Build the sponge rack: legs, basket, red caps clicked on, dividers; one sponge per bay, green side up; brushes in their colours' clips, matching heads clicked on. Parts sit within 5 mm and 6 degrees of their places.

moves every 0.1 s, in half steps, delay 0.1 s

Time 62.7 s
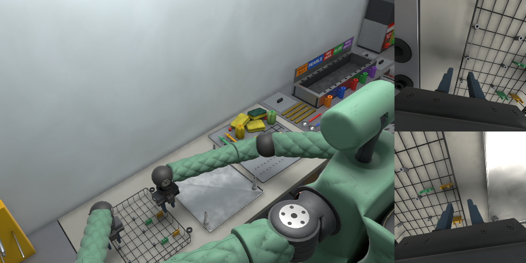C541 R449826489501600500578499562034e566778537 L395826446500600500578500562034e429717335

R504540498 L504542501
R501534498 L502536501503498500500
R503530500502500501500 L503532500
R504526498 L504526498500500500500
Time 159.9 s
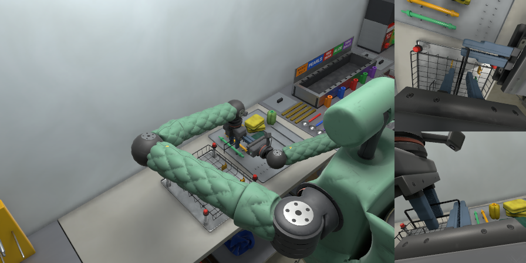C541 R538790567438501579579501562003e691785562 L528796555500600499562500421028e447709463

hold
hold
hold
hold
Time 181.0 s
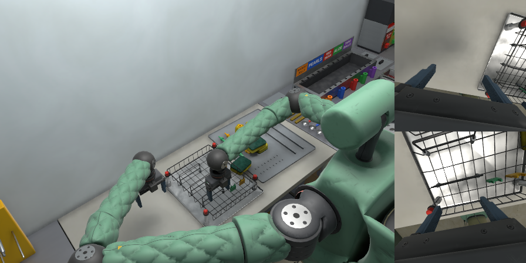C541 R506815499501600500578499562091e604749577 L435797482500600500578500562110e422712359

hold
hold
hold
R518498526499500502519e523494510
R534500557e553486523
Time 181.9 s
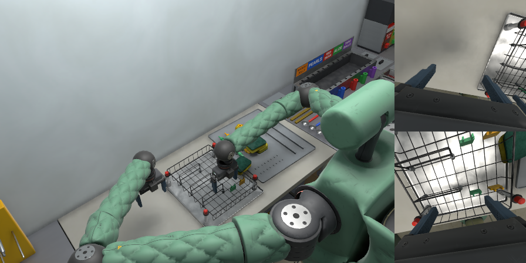C541 R515816515500600500579500561110e620746583 L436797482500600500578500562110e422712359

R557500600500504500500e585478518
R557500600
R556498597500504500500
R556500600
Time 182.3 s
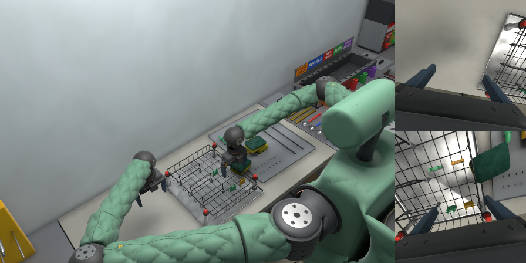C541 R527816536500600500581500559110e641742588 L435797482500600500578500562110e422711359

R556500600502504501500e573484504
R558500598e570484501
R556498597500502500500e564484499
R557498600500504500500e561488497
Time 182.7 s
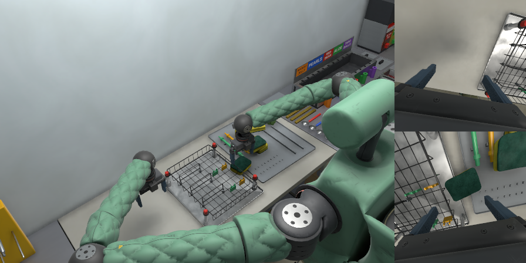C541 R539817557500600500582500557110e659738589 L435797482500600500578500562110e422712359

R555498596e556488496
R558500598502504501500e551492494
R558500598e548488494
R554504593500504500500
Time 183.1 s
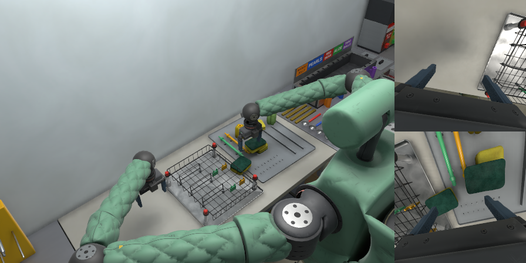C541 R550817579499600500584501555110e674734588 L435797482500600500578500562110e422712359

R540514572
R525524542
R512518517
hold
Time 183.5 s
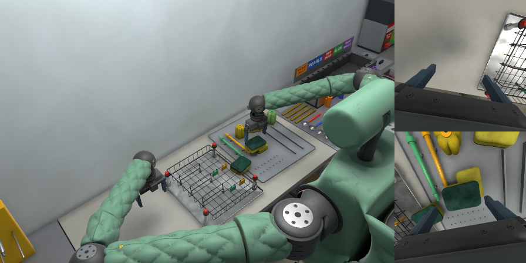C541 R559820594499600499584501554110e682734586 L436797482500600500578500562110e422712359

R501498498
hold
hold
hold
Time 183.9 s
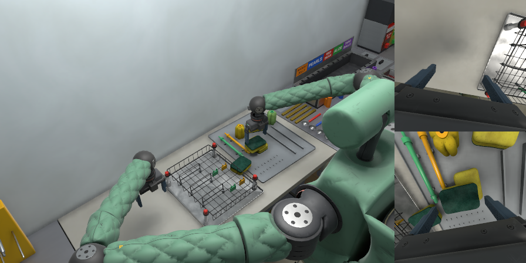C541 R559822595499600500584501553110e682734586 L435797482500600500578500562110e422712359

hold
hold
hold
R500496497
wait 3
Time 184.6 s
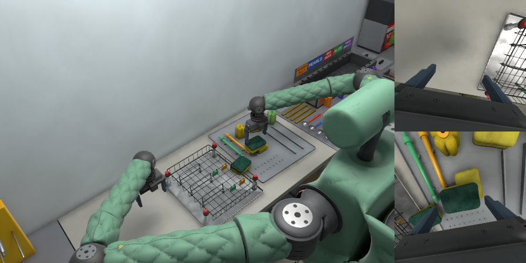C541 R559821595499600500584501553110e682734586 L435797482500600500578500562110e422712359

R500516497504502495500
R498532496505502491500
R498542496503502492500
R503540500
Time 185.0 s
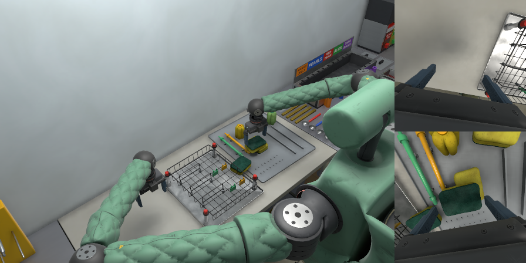C541 R558825594503600501585497553110e679736586 L436797482500600500578500562110e422712359

R506538499e479514501
R506532499e479514501
R503516500
hold
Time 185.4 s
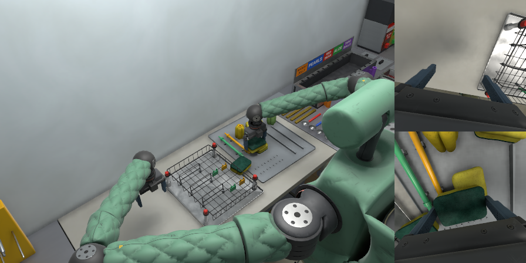C541 R559834595504600502585495552110e677738586 L435797482500600500578500562110e422712359

hold
R501498498500500500478
hold
hold
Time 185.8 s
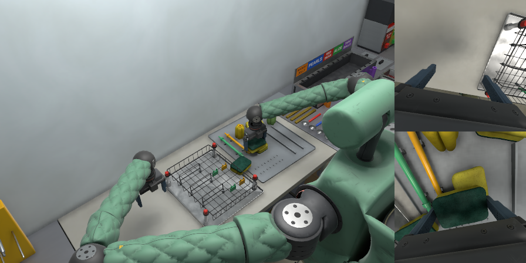C541 R559834594504600502585495552110e677739586 L435797482500600500578500562110e422712359

R503496500
hold
hold
hold
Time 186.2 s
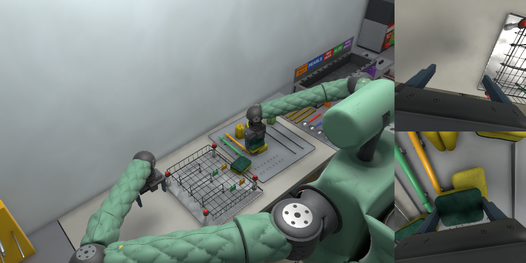C541 R559834594504600502585495552089e677739586 L435797482500600500578500562110e422712359

hold
R503470500
R501442496
R488432476500498500500
R484448465
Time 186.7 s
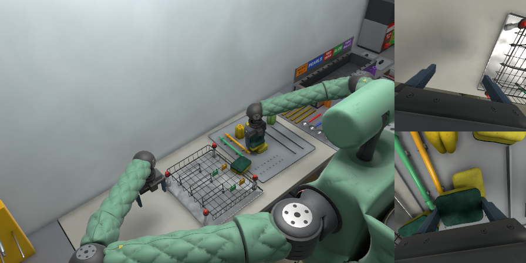C541 R558828594504600502585495552088e678737586 L435797482500600500578500562110e422712359

R489472479
hold
hold
R503498500
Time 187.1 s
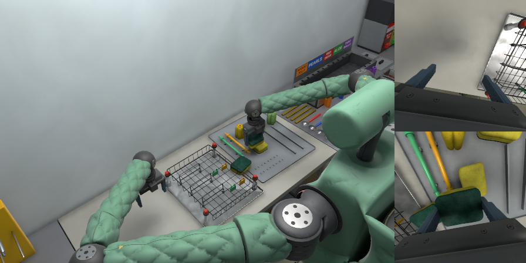C541 R556822590504600502585495553088e677735587 L435797482500600500578500562110e422712359

hold
R501496493
R490492477
R479490458499498502500
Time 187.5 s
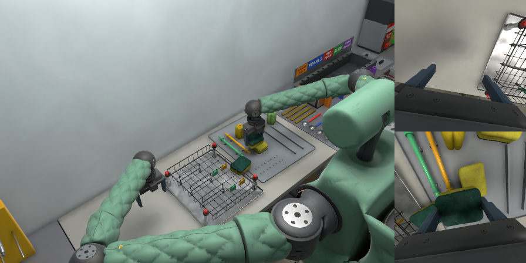C541 R556822590504600502585495553088e677735587 L436797482500600500578500562110e422712359

R471486442499496502500
R466486433500496503500
R455486414e439510506
R451488403499498502500e427510506
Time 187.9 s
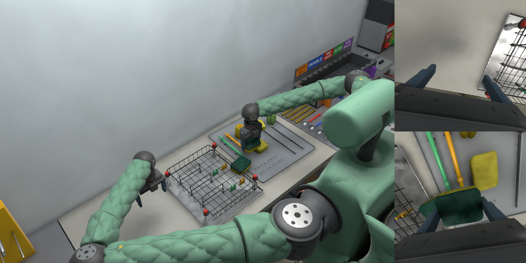C541 R550820578503600502584496555088e671737588 L435797482500600500578500562110e422712359

R446488397499496502500
R449488399499496502500
R448488401499496502500
R449488402499496502500e411514497
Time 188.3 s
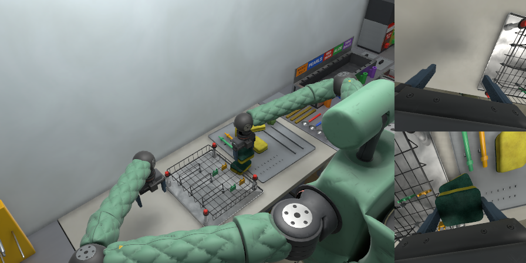C541 R538817557502600502582497557088e657739589 L435797482500600500578500562110e422712359

R449488402
R449486402499496502500
R447488398
R446488397499496502500e402520482
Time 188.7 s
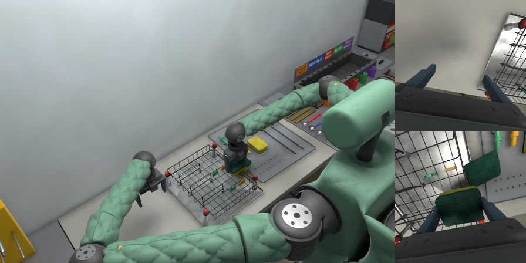C541 R527815536501600501581498559088e640742588 L435797482500600500578500562110e422712359

R449488402499496502500e400512478
R449488399499496502500e401516474
R449488399e401520468
R453492407499498502500e409520467
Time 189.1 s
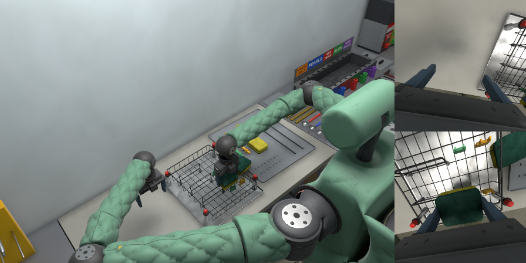C541 R515813514501600501579499561088e619745583 L435797482500600500578500562110e422712359

R468508434e435522472
R482518461499498502500e460522479
R495512484
hold
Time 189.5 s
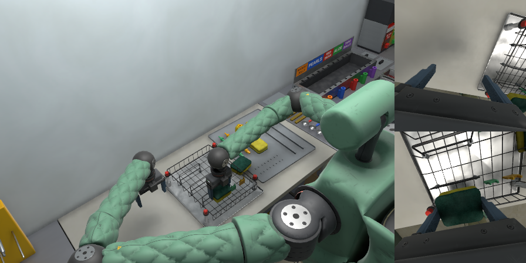C541 R506815500500600500578500562088e605749578 L435797482500600500578500562110e422712359

hold
hold
hold
hold
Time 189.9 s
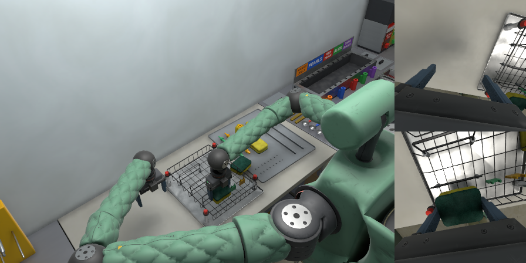C541 R506815499500600500578500562088e605749577 L436797482500600500578500562110e422712359

R503498500
hold
hold
hold
hold
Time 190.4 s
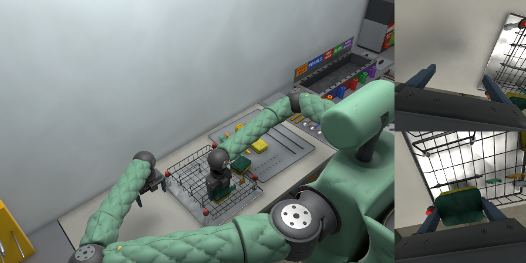C541 R506816499500600500578500562088e605750577 L435797482500600500578500562110e422712359

hold
R504496501
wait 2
R503498500
hold
R503504500
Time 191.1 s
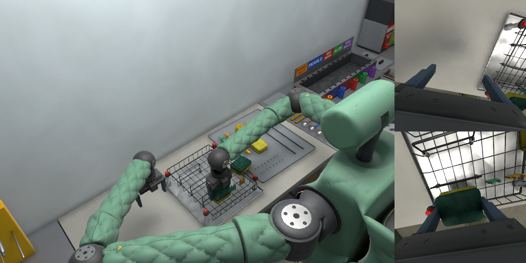C541 R507816499500600500578500562088e605749578 L435797482500600500578500562110e422712359

R501520498
R501540496502498501500
R502554497
R504558498
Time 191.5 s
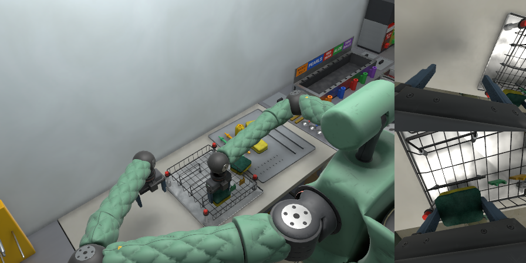C541 R506822499500600500578500563088e605752577 L435797482500600500578500562110e422712359

R503552500500500500500e496524489
R503542500500500500522
R503522500
hold
